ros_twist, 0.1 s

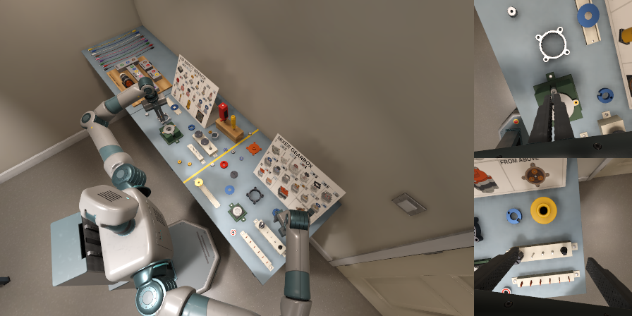R 602 -239 153, 0 0 -100, 0 -100 0, 128. L 282 669 131, 0 0 -100, 100 9 0, 5. Base. Camera 345 -317 1173, 20 45 -87, 91 -42 -1

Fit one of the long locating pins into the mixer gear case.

right_twist: {linear: {x: 0.000, y: 0.000, z: 0.000}, angular: {x: 0.00, y: 0.00, z: 0.00}}
right_gripper: {position: 0.128}
left_twist: {linear: {x: 0.009, y: 0.004, z: -0.020}, angular: {x: 0.00, y: 0.00, z: 0.00}}
left_gripper: {position: 0.000}
cmd_vel: {linear: {x: 0.000, y: 0.000}, angular: {z: 0.00}}
